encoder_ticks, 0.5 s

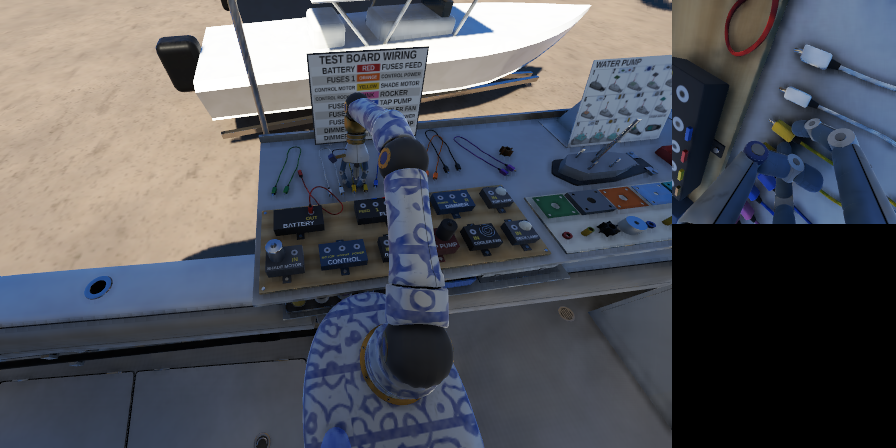R joints 11 63 25 47 -18 93 12, 606 -9 20, -34 3 -94, 94 -8 -34, 28, tips 0 29 102, 16 10 147, -16 9 147. Torso joints 535. Base. Head -8 55. Camera 11 141 649, 57 -8 -82, -14 -99 0
2173,2769,2328,2580,1839,3106,2181,28,0,29,102,16,10,147,-16,9,147,535,0,0,2048,1956,2672

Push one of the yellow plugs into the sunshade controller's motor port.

2172,2770,2328,2580,1839,3106,2181,5,0,28,101,-6,-2,134,5,-2,134,535,0,0,2048,1956,2670
